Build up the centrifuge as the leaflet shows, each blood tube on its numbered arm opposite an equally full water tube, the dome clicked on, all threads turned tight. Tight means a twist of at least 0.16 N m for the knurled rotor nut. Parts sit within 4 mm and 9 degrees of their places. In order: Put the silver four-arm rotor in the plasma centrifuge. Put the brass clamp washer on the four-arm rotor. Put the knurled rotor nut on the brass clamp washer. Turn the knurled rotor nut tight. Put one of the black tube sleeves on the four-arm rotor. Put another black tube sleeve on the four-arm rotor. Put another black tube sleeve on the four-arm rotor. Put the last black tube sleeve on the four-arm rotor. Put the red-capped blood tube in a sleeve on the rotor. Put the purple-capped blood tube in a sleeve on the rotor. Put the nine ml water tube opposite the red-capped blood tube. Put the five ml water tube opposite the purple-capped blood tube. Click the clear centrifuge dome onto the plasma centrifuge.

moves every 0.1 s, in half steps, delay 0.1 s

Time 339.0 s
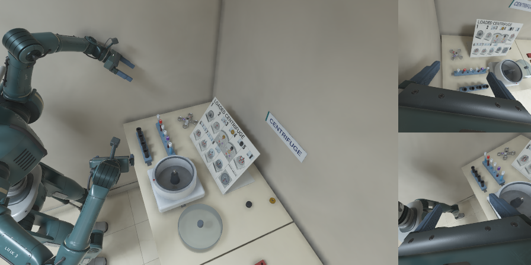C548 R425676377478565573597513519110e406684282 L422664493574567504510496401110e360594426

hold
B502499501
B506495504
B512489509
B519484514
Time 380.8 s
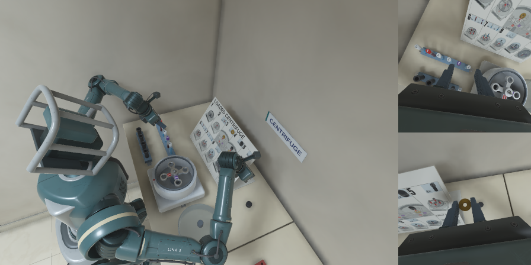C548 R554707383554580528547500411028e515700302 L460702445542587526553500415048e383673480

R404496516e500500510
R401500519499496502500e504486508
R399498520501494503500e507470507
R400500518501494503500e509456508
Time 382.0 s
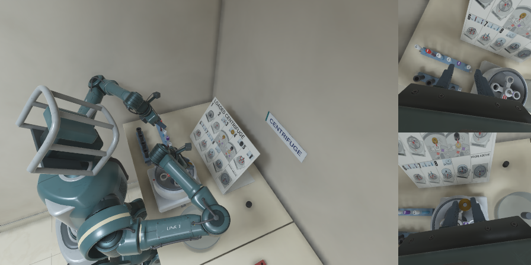C548 R490712393550580533555500417028e515671320 L460702445542587526553500415048e383673480

R429522512e481472562
R451524508499498502500e485480543
R472518505501498503500e492490522
R489510502e497498508
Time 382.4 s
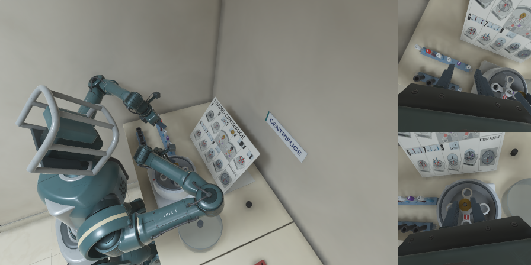C548 R479716394549580534557500418028e512667331 L460702445542587526553500415048e383673480

hold
R500504500
hold
hold
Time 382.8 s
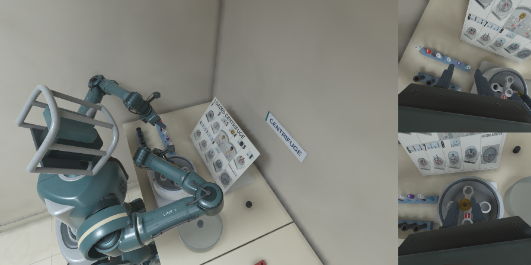C548 R478717394549580535557501418028e512667331 L460702445542587526553500415048e383673480

hold
R500502500
R500506500
R500510500
R500512500
R498512499
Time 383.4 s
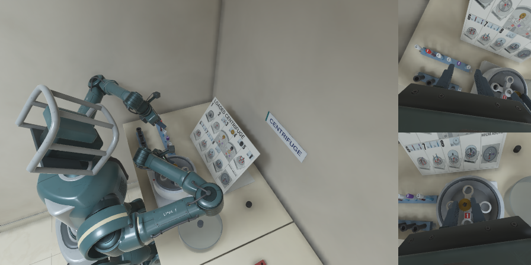C548 R478719394549580535557501418028e512668331 L460702445542587526553500415048e383673480

R498512499
R498512499
R500512500
R500510500
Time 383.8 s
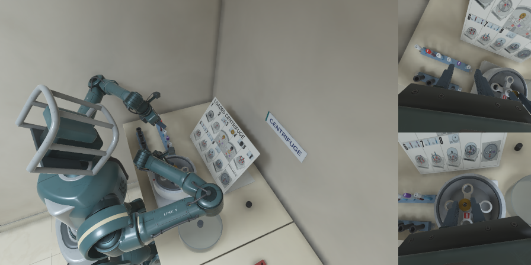C548 R478721394549580535557501418028e512670331 L460702445542587526553500415048e383673480

R500510500
R500512500
R500512500
R500512500
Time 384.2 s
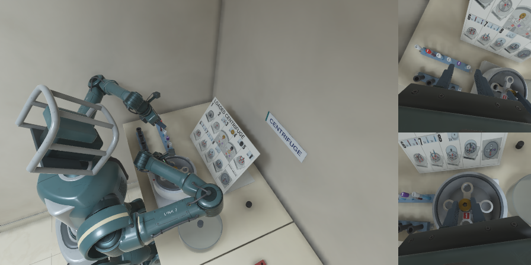C548 R478724394549580535557501418028e512671332 L460702445542587526553500415048e383673480

R500512500
R500512500
R500510500
R500510500
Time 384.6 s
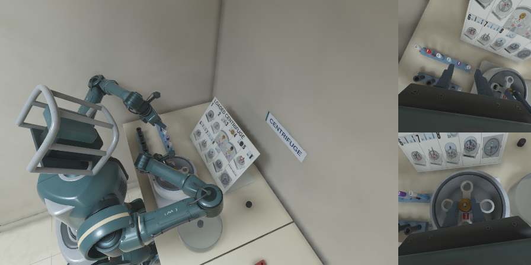C548 R478726394549580535557501418028e512673332 L460702445542587526553500415048e383673480

R500500500
hold
hold
hold
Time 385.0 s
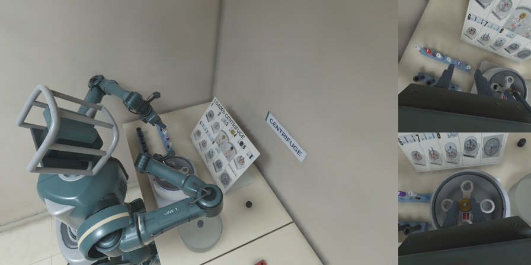C548 R478726394549580535557501418028e512673332 L460702445542587526553500415048e383673480

hold
hold
R500500500498500499518
hold
hold
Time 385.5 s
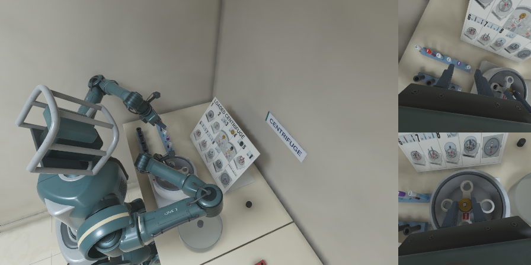C548 R478726394549580534557500418039e512673332 L460702445542587526553500415048e383673480

hold
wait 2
R500496500
R500486500
R503472499
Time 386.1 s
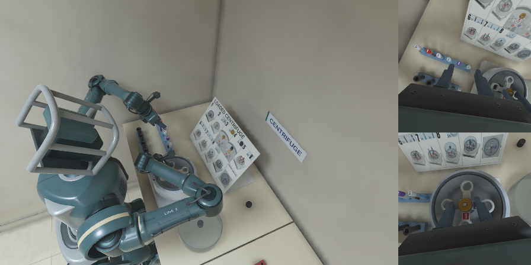C548 R478726394549580534557500418046e512672332 L460702445542587526553500415048e383673480

R503456499
R512446496499496502500
R529446493497492505500
R552458488494486508500
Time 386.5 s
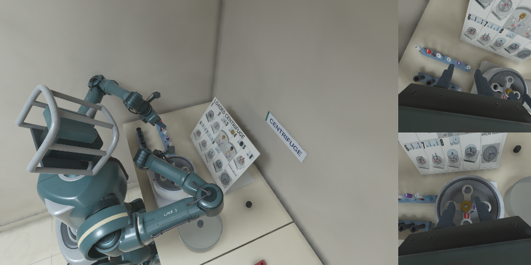C548 R480716394548581534559500419046e513667326 L460702445542587526553499415048e383673480

R571478481492482512500
R585494479489478512500
R592502476486476513500
R595502475486474513500
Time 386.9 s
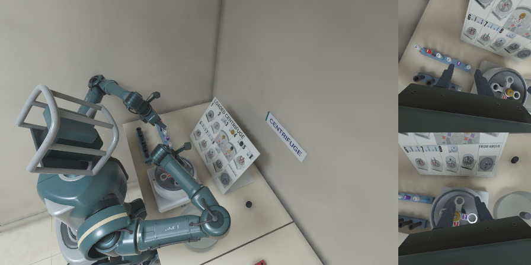C548 R496712390536587534569500428046e517670305 L460702445542587526553500415048e383673480

R596504474486474513500
R594504473485474511500
R594502473483472510500
R596502474483472510500
